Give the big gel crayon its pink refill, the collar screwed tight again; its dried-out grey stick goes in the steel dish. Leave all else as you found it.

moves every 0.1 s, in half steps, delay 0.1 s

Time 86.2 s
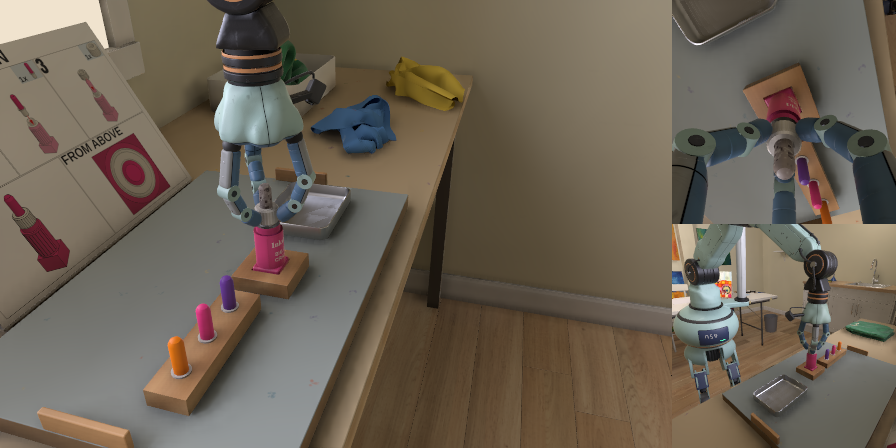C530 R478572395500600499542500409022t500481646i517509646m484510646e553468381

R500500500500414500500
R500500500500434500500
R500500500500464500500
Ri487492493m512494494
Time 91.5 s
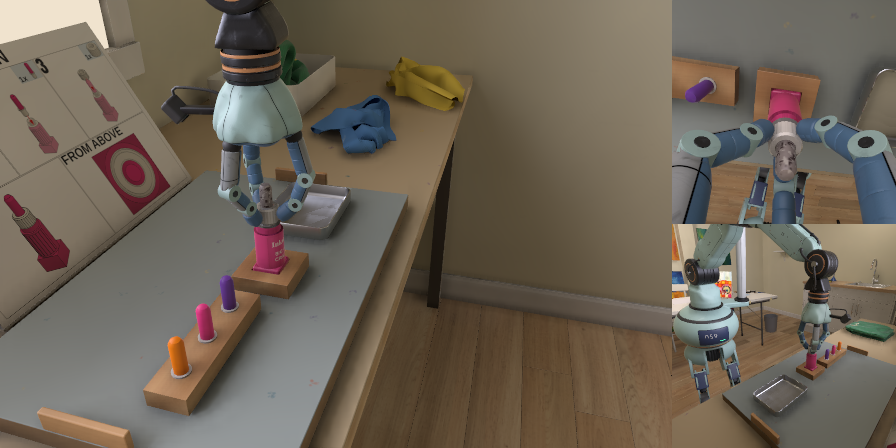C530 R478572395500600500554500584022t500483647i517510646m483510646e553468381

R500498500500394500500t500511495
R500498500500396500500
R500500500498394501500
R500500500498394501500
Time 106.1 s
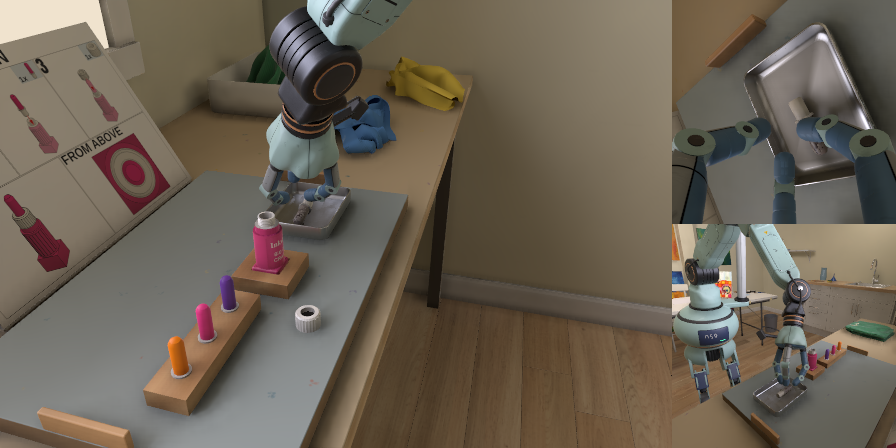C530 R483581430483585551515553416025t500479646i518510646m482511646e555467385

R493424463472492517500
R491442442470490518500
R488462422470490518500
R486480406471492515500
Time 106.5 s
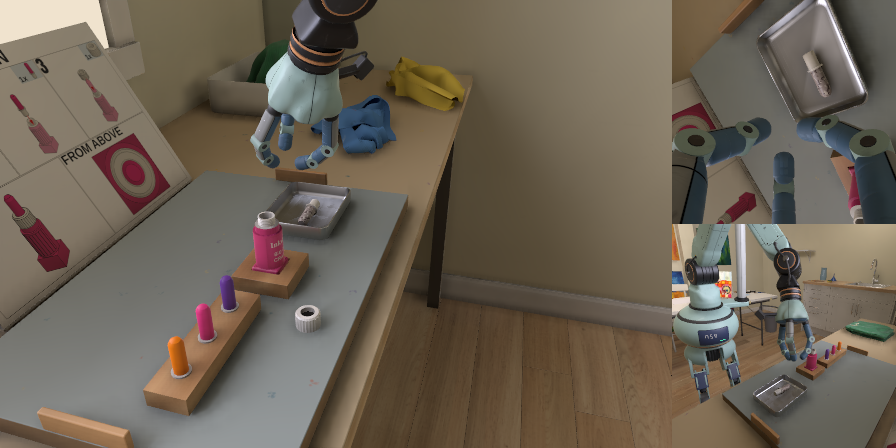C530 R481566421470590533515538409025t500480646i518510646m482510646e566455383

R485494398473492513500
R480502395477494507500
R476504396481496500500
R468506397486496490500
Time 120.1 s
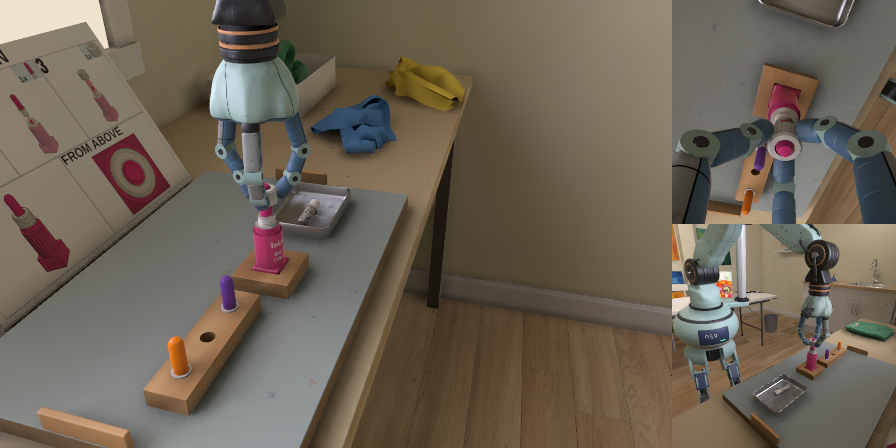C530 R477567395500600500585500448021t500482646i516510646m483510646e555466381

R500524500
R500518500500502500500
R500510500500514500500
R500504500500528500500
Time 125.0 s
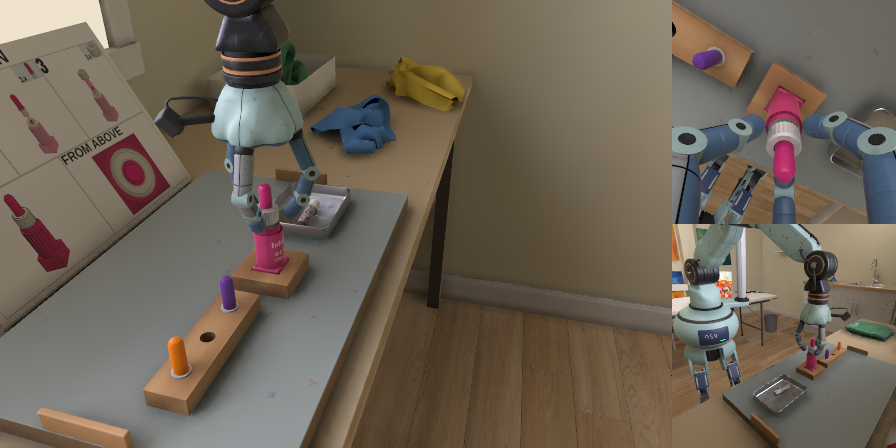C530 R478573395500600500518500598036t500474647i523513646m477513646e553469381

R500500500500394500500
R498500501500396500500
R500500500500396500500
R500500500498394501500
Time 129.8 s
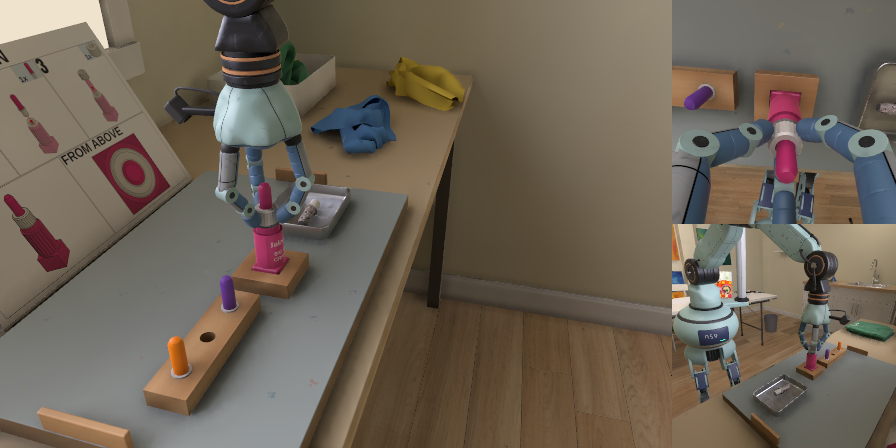C530 R477573395500600500574500567022t500482646i517510646m484510646e553469381

R500498500502586499500
R500498500502564499500
R500500500500536500500
hold
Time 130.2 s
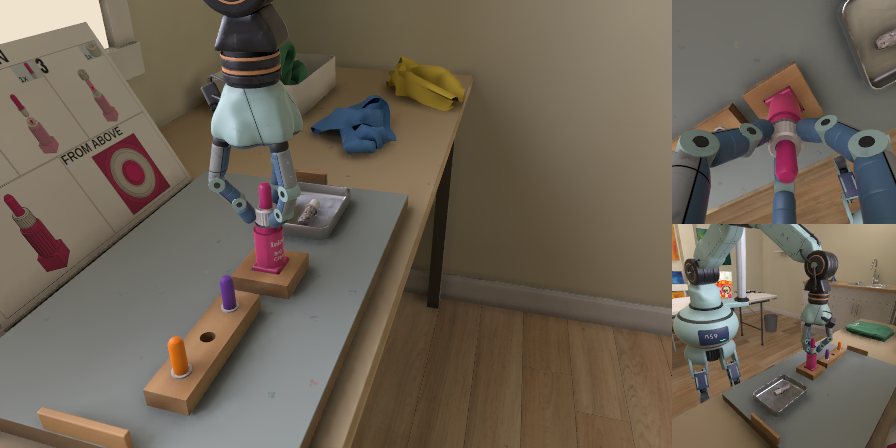C530 R477572395500600500599500516022t500482646i517510646m484510646e553469381

R500500500500502500500
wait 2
Rt500507497i491495496m508494496
R502500499500494500500t500502499i497498499m503498499
R502500499500470500500t500499500i501501500m499501500
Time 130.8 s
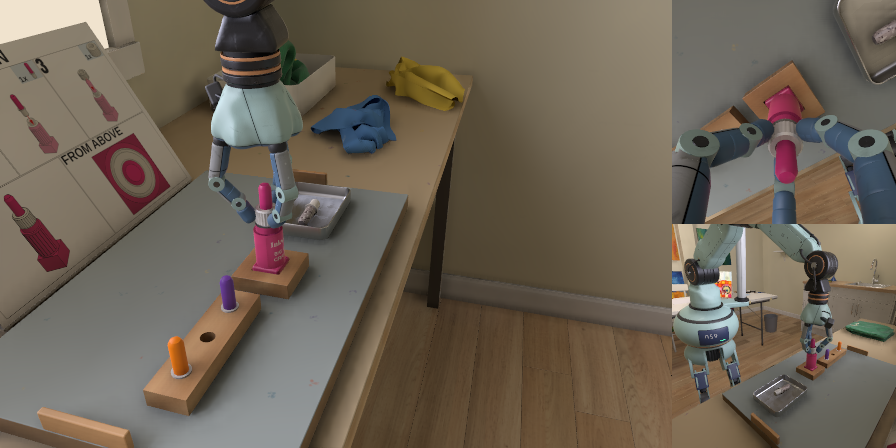C530 R477573395500600500599500514022t500482646i517510646m484510646e553469381

R500500500500444500500t500497500i503502500m497502500
R500500500500420500500t500495500i504502500m496503500
R500500500500404500500t500493500i505502500m495503500
R500500500498396501500t500495500i503501500m497502500
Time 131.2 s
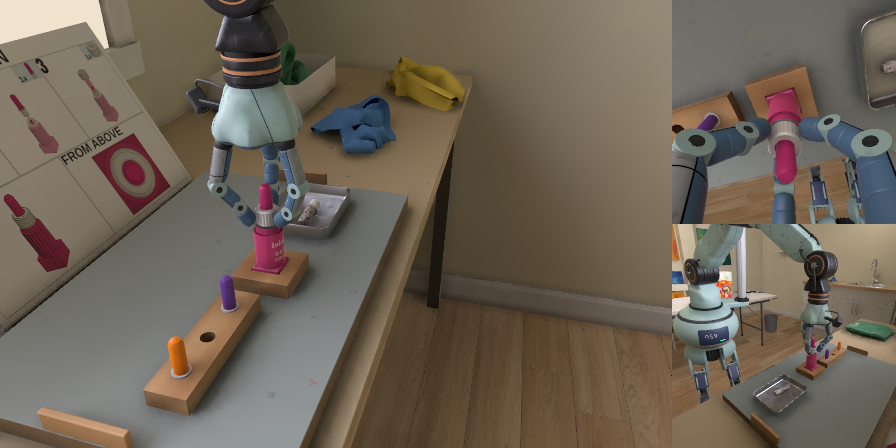C530 R478573395500600500587500550028t500479647i519512646m481511646e553469381

R500500500498396501500
R500500500500396500500
R500500500500396500500
R500500500500394500500
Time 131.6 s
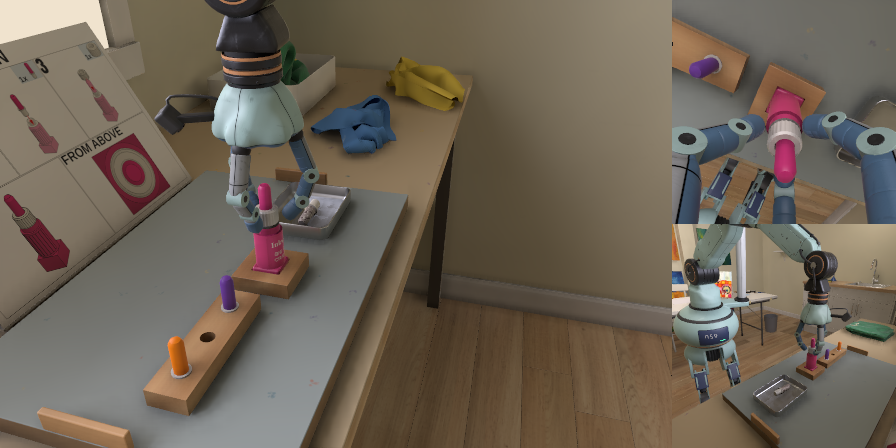C530 R478573394500600500527500596036t500474647i522513646m478513646e553469381

R500500500498394501500
R500500500498394501500
R500500500500396500500
R500500500500396500500
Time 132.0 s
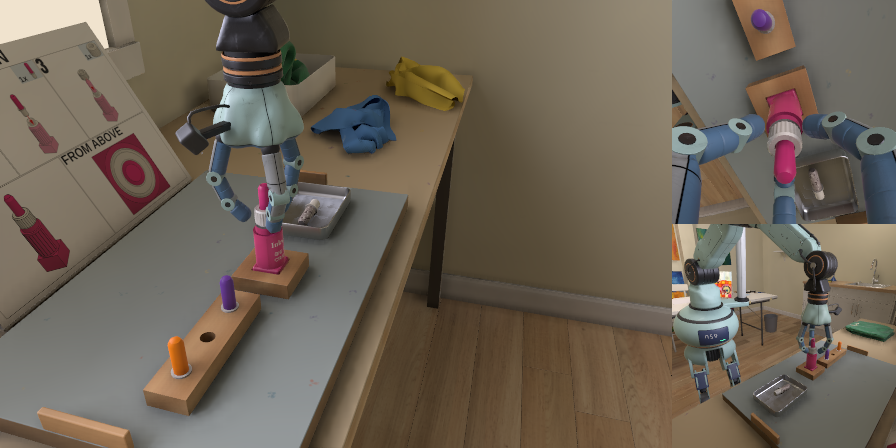C530 R478573394500600500451500587036t500474647i522513646m478513646e553469381

R500500500500396500500
R501500502500396500500
R500500500500396500500
R500500500500394500500
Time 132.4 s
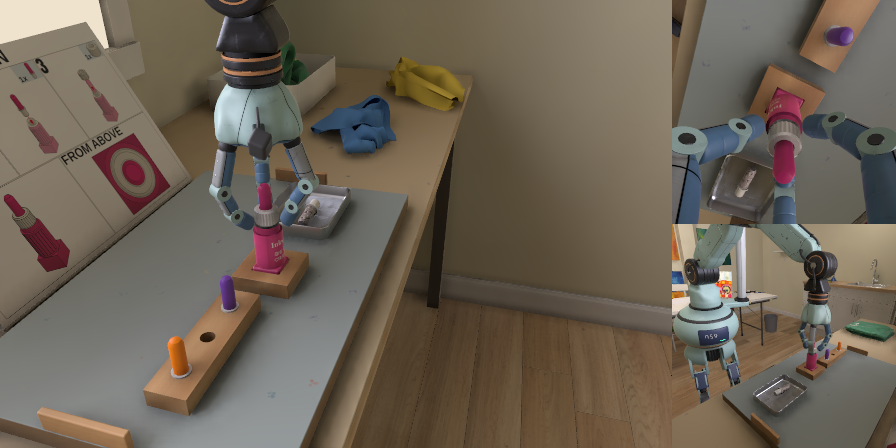C530 R478573395500600500404500527036t500474647i522513646m478513646e553468381

R500500500500394500500
R498498501500394500500
R498500501500394500500
R500500500499396498500
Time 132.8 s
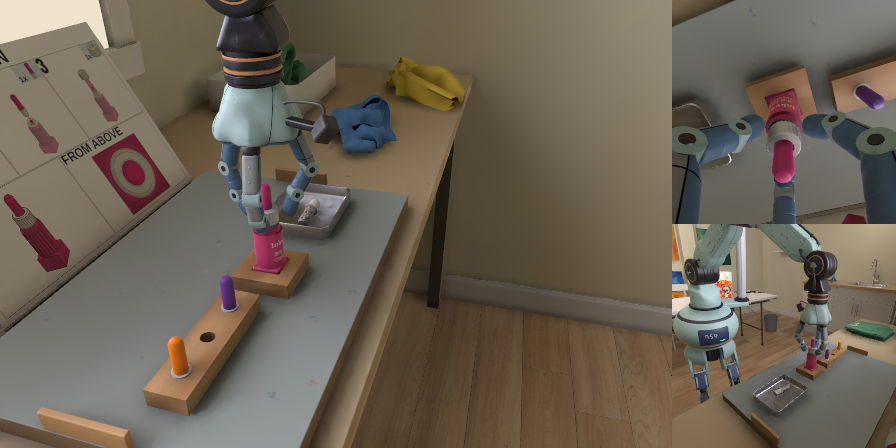C530 R477572395500600500413500450036t500474647i522513646m478513646e553468381

R502500499499396498500
R500500500498396501500
R500500500498398501500
R500500500500414500500
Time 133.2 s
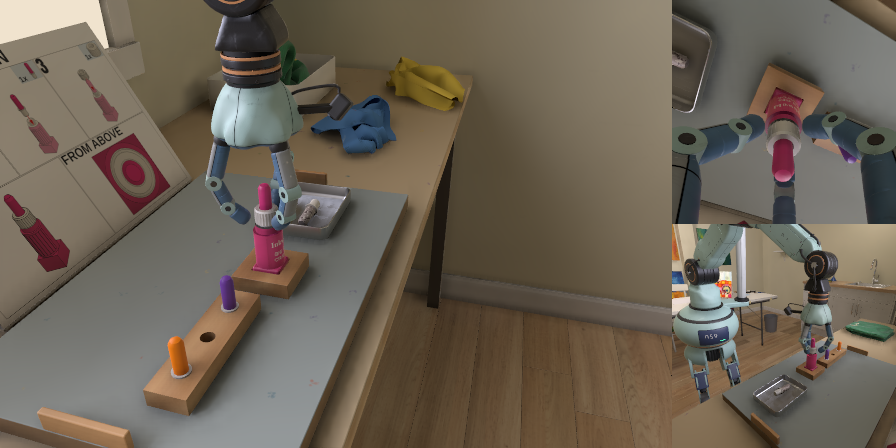C530 R477572395500600500473500404036t500474647i522513646m478513646e553469381

R500500500500436500500
R500500500500464500500
hold
hold
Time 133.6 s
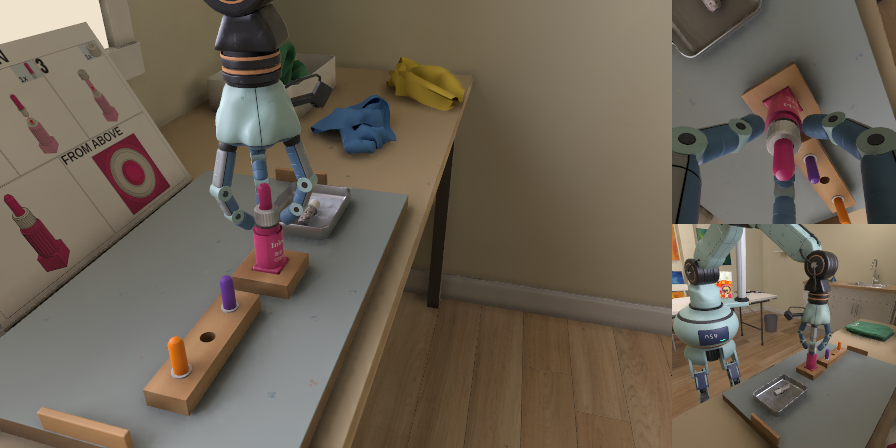C530 R478572395500600500522500402036t500474647i522513646m478513646e553469381

Rt500505500i496498500m504497500
R500500500500502500500
R500500500500504500500t500505500i496498500
R500500500500508500500t500505500i496498500m504498500
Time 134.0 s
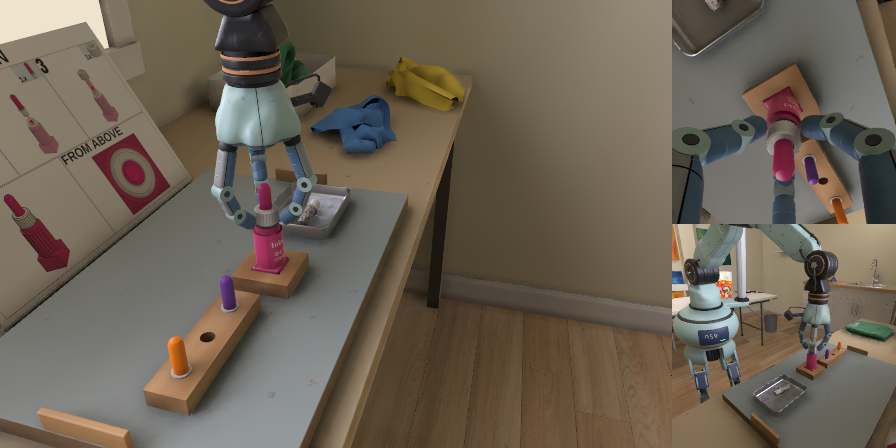C530 R478572395500600500522500402030t500477647i520511646m480512646e553469381

R500502500500524500500t500505500i496498500m504498500
R500502500500544500500t500501500i496498500m504498500
R500502500500570500500t500503498i496498498m503498498
R500502500500594500500t500506497i492495496m507495496
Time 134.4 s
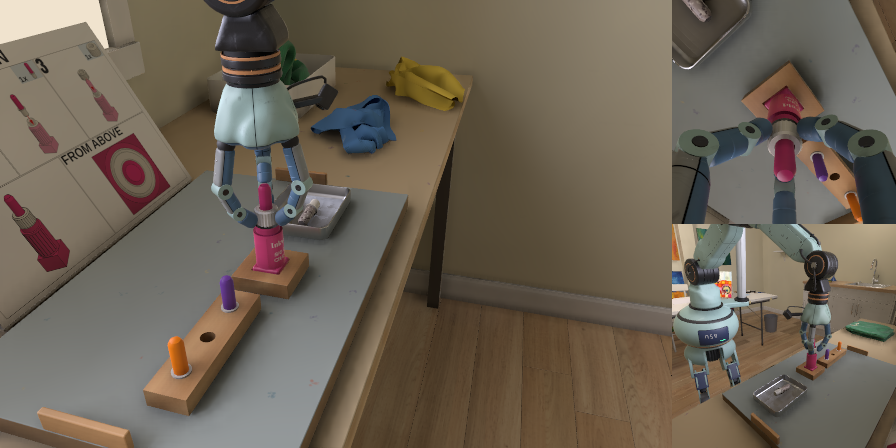C530 R477573395500600500504500400024t500481647i518510647m483511647e553469381

R500502500502604499500t500510495i487493493m511492493
R500500500502606499500
R499500498500606500500i488494494
R500500500500606500500m511494495
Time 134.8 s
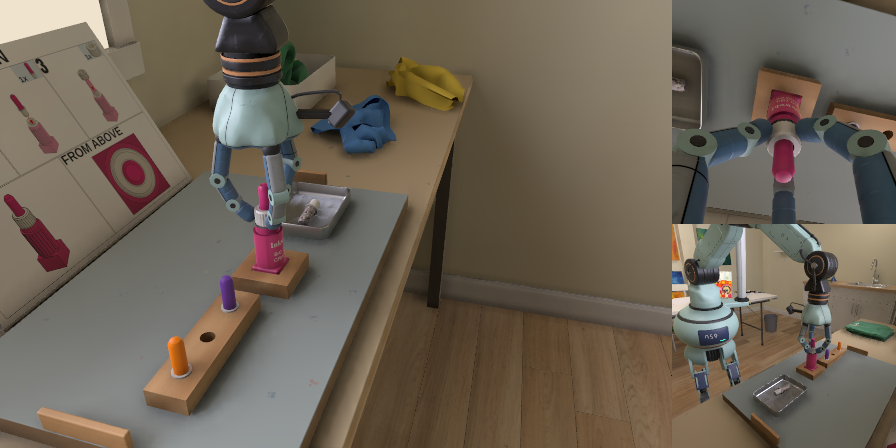C530 R478573395500600500436500424022t500481646i517509646m483509646e553469381

R500500500500606500500
R500500500500606500500
R500500500500606500500
R500500500500608500500
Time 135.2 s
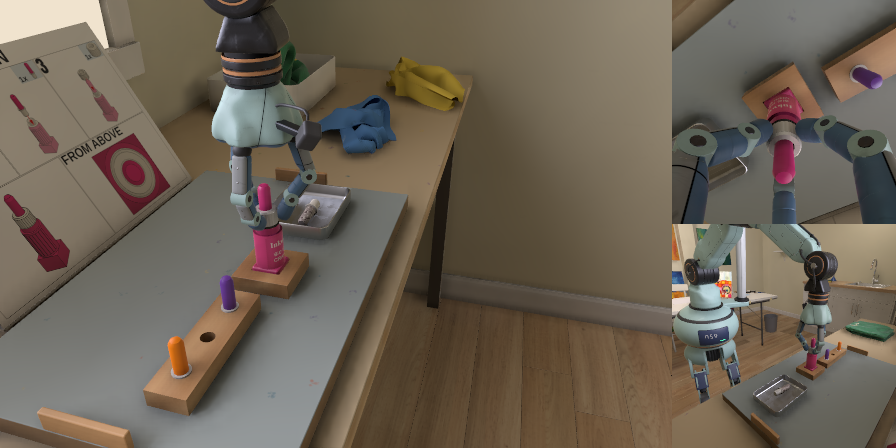C530 R477573394500600500400500492022t500481646i516509646m483510646e553469381

R500500500502608499500
R500500500502606499500
R500500500500606500500
R500500500500606500500
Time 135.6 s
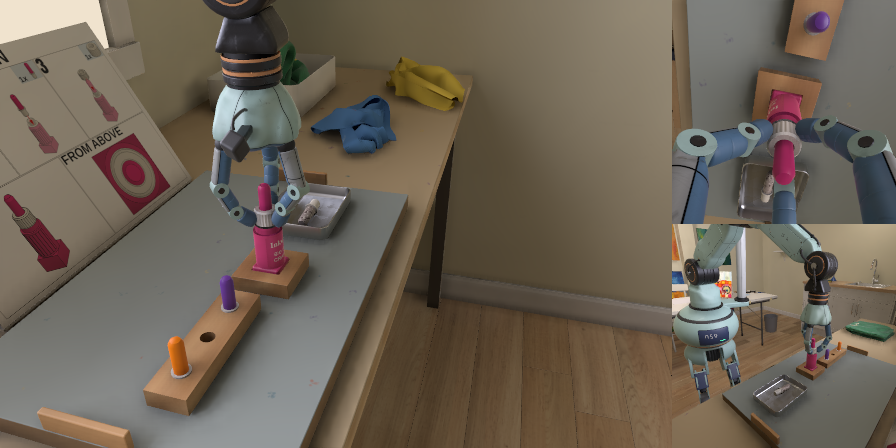C530 R477573395500600500425500566022t500481646i516509646m483510646e553469381

R500500500500606500500
R500500500500606500500
R500500500500606500500
R500500500500606500500
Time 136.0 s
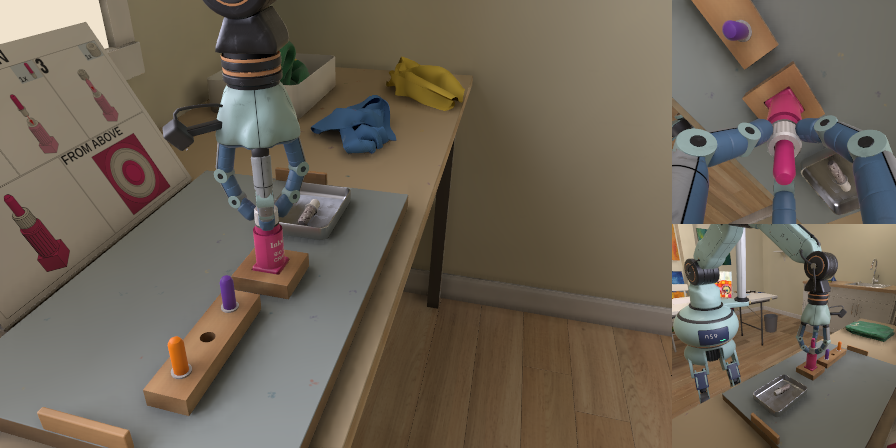C530 R477573395500600500495500600022t500481646i516510646m483510646e553469381

R500500500502606499500
R500500500502606499500
R500500500500606500500
R500500500500604500500
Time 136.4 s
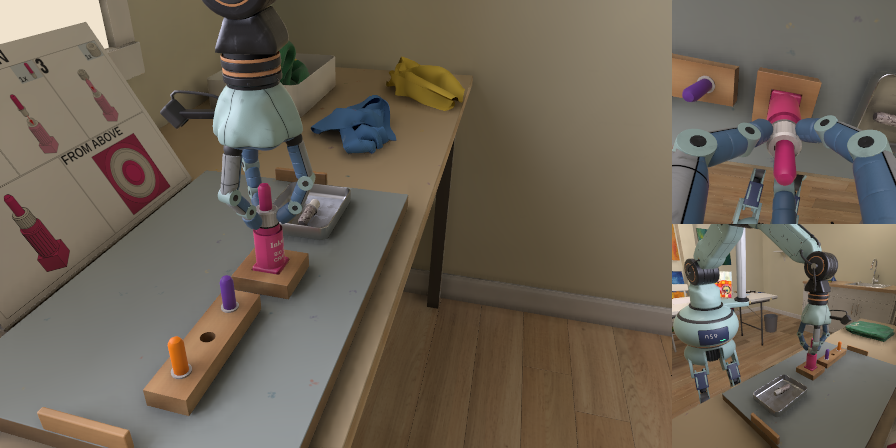C530 R477573395500600500567500574022t500481646i516510646m483510646e553469381

R500500500500586500500
R500500500500566500500
R500500500500536500500
hold
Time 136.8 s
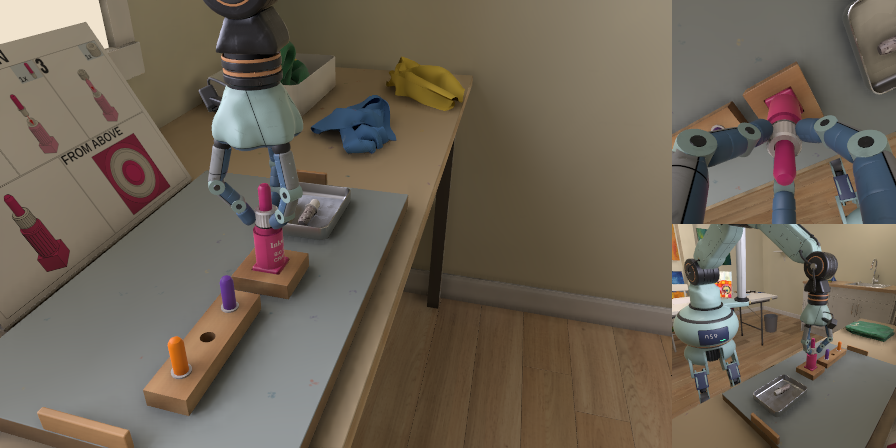C530 R477573395500600500598500519022t500481646i516510646m483510646e553469381

hold
Rt500507498i491495496m508494496
R500500500500494500500t500502499i497498499m503498499
R500500500500470500500t500499500i501501500m499501500
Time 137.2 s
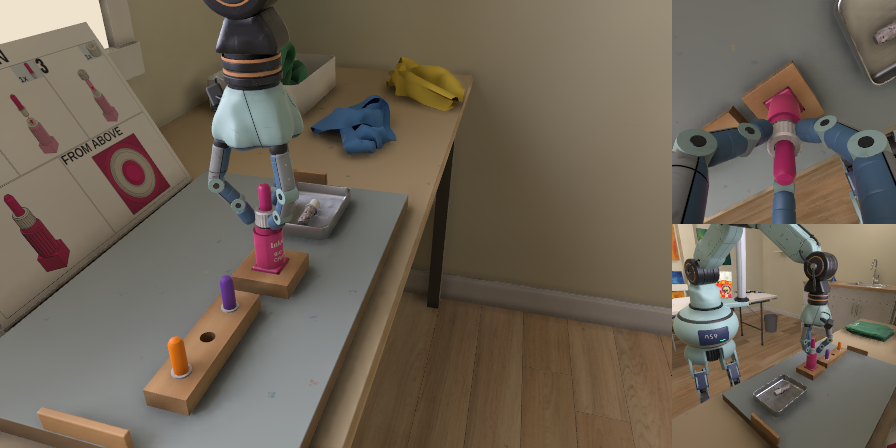C530 R477573395500600500599500514022t500481646i516510646m483510646e553469381

R500500500500444500500t500497500i503502500m497502500
R500500500500420500500t500495500i504502500m496503500
R500500500500404500500
R500500500500396500500i503501500
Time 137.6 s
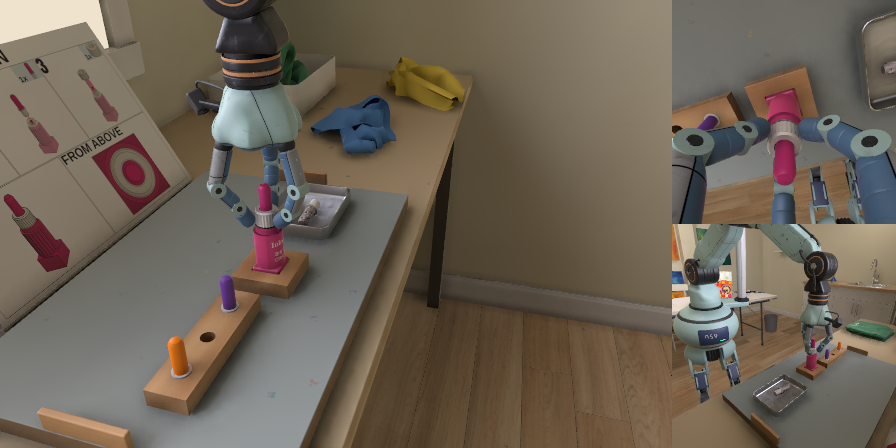C530 R477573395500600500587500550028t500478646i519511646m481511646e553469381

R500500500500396500500i502501500
R500500500498394501500t500499500
R499500498498394501500m499500500
R500500500500396500500t500499500
